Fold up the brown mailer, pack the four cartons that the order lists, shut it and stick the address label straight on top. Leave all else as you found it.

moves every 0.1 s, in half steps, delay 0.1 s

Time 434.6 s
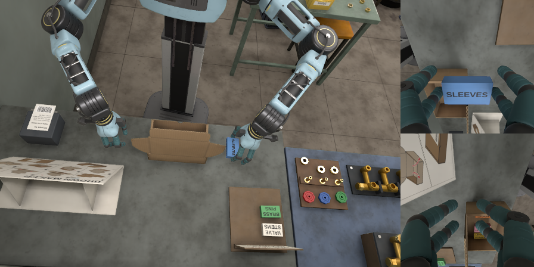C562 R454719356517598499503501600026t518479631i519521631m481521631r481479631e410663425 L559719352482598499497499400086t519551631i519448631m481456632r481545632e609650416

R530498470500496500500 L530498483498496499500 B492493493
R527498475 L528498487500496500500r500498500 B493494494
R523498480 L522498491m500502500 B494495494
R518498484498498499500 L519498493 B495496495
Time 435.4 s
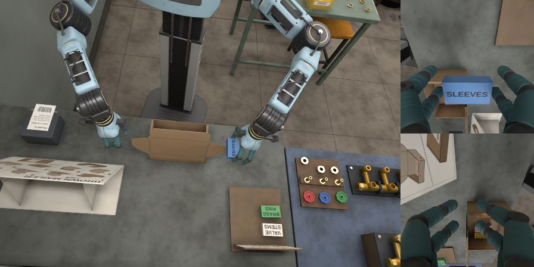C562 R454719355518598499503501600026t518479631i519521631m481521631r481479631e416661427 L559719351482598499497499400086t519551631i519448631m481456632r481545632e604650419

hold
hold
hold
R498498504
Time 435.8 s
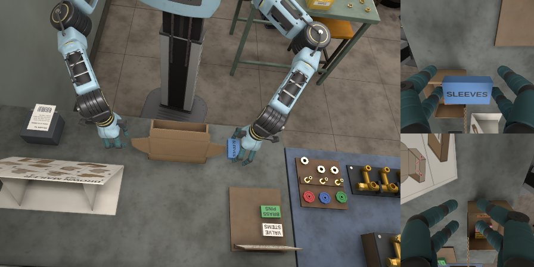C562 R454719354518598499503501600026t518479631i519521631m481521631r481479631e416661427 L560719351482598500498499400086t519551631i519448631m481456632r481545632e604650419

hold
hold
L532500517m500501500
L561502535
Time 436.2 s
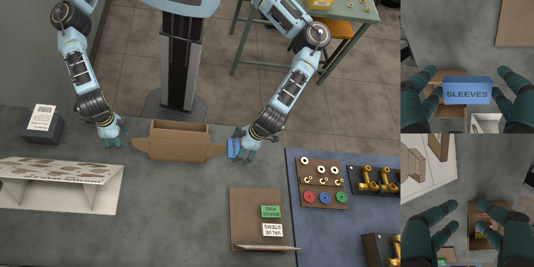C562 R454719354518598499503501600026t518479631i519521631m481521631r481479631e416661427 L561719352482598499497499400086t519551631i519448631m481456632r481545632e605649419

L561508567
L536512592
L501516605501500498500
L470520601502500496500
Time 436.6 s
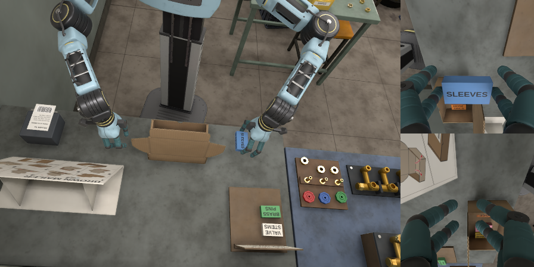C562 R455719354518598499503501600026t518479631i519521631m481521631r481479631e416661427 L568721365482598499498498400086t519551631i519448631m481456632r481545632e613645430

L435522576502500492500r500498499
L409524547502502490500
L391524524502502487500
L385524509502502487500r500498500
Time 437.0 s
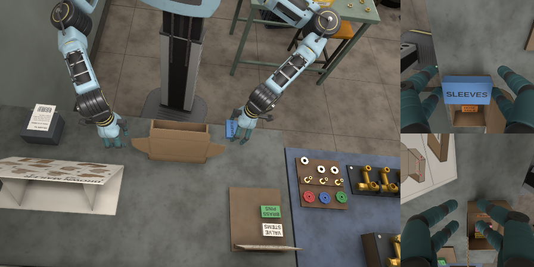C562 R454719354518598499503501600026t518479631i519521631m481521631r481479631e417661427 L553726374489599500497500400086t519551631i519448631m481455632r481544631e612648428

L382522501501502489500m500502499e435546427
L383520500500500491500
L383520500499500493500r500498501
L383520500m500502500
